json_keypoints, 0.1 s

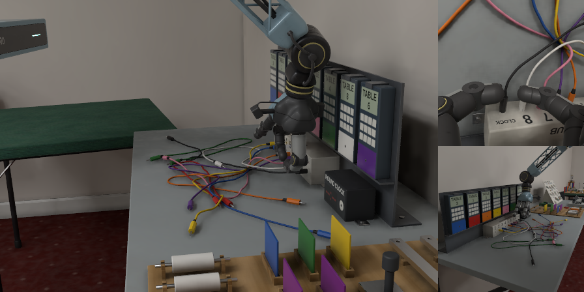R 803 -52 50, -13 25 -96, -26 93 28, 16, tips 0 -21 157, 30 121 160, 0 18 160, -30 122 160. Base. Camera 705 -1193 411, -5 96 -27, 100 4 -3
{"arm": {"points": [818.4, -82.6, 165.5, 807.4, -69.2, 45.3, 798.1, -35.7, 55.4], "thumb": [0.0, -21.1, 157.4], "index": [30.3, 121.0, 160.3], "middle": [0.0, 18.4, 159.6], "ring": [-30.3, 121.7, 159.7]}, "base": [0.0, 0.0, 0.000]}

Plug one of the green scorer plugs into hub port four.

{"arm": {"points": [817.5, -82.6, 167.0, 806.9, -69.5, 46.8, 798.3, -35.7, 56.7], "thumb": [0.0, -21.0, 157.5], "index": [30.3, 124.7, 156.7], "middle": [0.0, 18.2, 159.7], "ring": [-30.3, 124.9, 156.5]}}
